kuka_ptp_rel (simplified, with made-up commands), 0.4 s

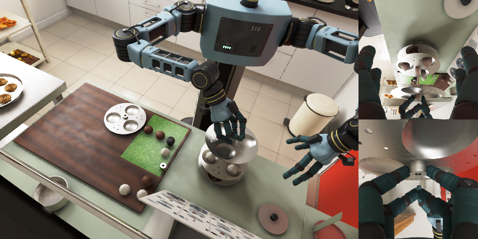R joints 83 44 -81 111 -102 52 102, 522 -8 206, 39 60 -70, -84 55 0, 17, tips 18 -17 130, 19 17 130, -19 5 127, -19 -5 127. L joints 109 34 -116 66 -48 79 9, 566 171 190, -10 -37 -92, 97 -26 0, 112, tips 19 66 131, 19 -66 131, -19 -66 131, -19 66 131. Torso joints 665. Base. Camera 973 -187 776, -65 -1 -76, -12 99 9

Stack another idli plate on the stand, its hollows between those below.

R: PTP_REL {A1 -4.13, A2 0.06, A3 -2.19, A4 -0.32, A5 -4.61, A6 -3.76, A7 0.12}
R: GRIP(2.5)
L: PTP_REL {A1 -0.02, A2 -0.03, A3 0.00, A4 -0.06, A5 0.01, A6 0.02, A7 -0.02}
